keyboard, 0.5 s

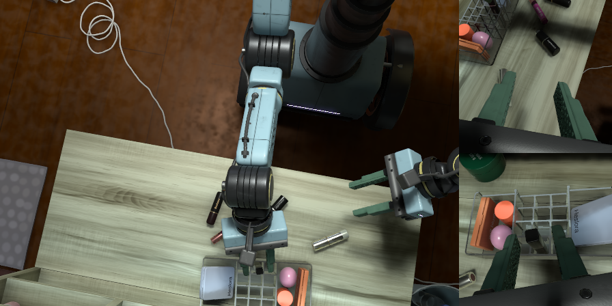R 50 896 -96, 10 72 -68, -99 1 -14, 36. L 238 859 31, -70 68 -22, -4 27 96, 43. Camera 1751, 0 99 14, 100 0 0

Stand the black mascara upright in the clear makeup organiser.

R> d1 r41 w49
